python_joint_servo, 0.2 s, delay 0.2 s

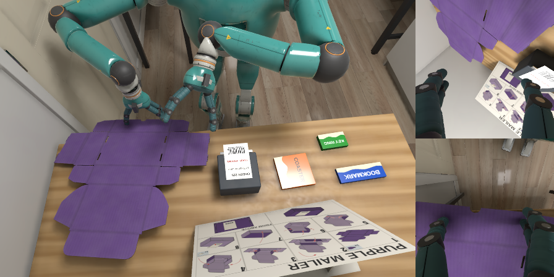R joints 84 79 -61 122 82 -81 -43, 456 -245 -2, 8 2 -100, -27 96 0, 126, tips 0 -75 146, 12 74 146, -12 73 147. L joints 116 42 -71 122 38 -97 44, 549 -25 195, 84 -13 -52, -23 79 -57, 126, tips 0 75 145, 12 -74 147, -12 -74 147. Torso joints 379. Base. Camera 876 132 789, -43 -15 -89, -19 98 -8
right.servo_j([1.474, 1.385, -1.057, 2.124, 1.429, -1.421, -0.744])
right.gripper.move(0.126)
right.move_thumb(0.000, -0.075, 0.146)
right.move_index(0.012, 0.074, 0.146)
right.move_middle(-0.012, 0.073, 0.147)
left.servo_j([2.017, 0.738, -1.237, 2.137, 0.655, -1.685, 0.772])
left.gripper.move(0.126)
left.move_thumb(0.000, 0.075, 0.145)
left.move_index(0.012, -0.074, 0.147)
left.move_middle(-0.012, -0.074, 0.147)
torso.move(0.379)
base.move(0.000, 0.000, 0.000)

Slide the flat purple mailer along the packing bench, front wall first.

right.servo_j([1.503, 1.394, -1.037, 2.126, 1.466, -1.455, -0.747])
right.move_middle(-0.012, 0.072, 0.147)
left.servo_j([2.009, 0.753, -1.203, 2.094, 0.731, -1.636, 0.725])
left.gripper.move(0.117)
left.move_thumb(0.000, 0.063, 0.150)
left.move_index(0.012, -0.064, 0.150)
left.move_middle(-0.012, -0.064, 0.150)
